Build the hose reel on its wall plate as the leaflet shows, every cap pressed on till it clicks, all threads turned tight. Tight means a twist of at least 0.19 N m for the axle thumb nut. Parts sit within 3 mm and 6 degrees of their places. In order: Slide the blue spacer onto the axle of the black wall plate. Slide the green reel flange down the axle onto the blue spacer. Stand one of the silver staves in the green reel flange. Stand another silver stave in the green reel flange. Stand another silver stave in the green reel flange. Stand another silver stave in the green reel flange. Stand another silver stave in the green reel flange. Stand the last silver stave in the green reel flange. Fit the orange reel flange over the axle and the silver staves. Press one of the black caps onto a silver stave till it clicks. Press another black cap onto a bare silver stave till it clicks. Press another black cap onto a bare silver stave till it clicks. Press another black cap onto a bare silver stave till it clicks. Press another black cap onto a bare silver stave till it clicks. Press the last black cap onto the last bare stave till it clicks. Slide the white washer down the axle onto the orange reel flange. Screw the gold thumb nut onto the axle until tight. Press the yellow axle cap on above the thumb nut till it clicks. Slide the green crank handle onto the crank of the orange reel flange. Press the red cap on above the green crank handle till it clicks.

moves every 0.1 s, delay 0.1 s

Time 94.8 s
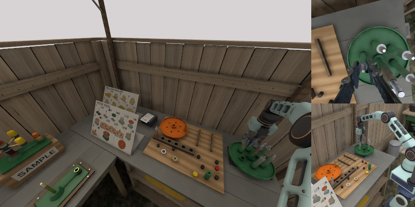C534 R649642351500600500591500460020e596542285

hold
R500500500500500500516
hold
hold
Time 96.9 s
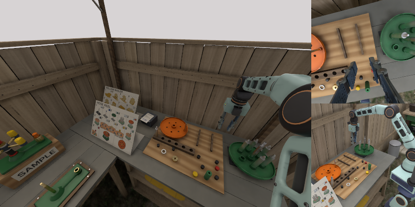C534 R605616361501600500591499459036e573523281

R446507513500500501500
R447508513
R446509513
R446509512
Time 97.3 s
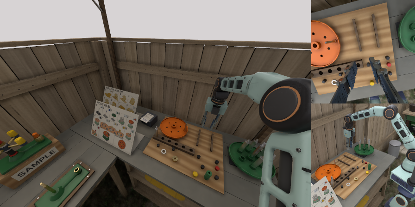C534 R582619366500600500591500459036e564522284

R447509512
R448508513
R447508513500500501500
R447509513
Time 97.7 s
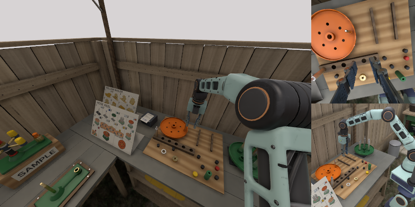C534 R559623372501600500591500459036e555524288

R447509513
R447509512
R446509512
R447510513
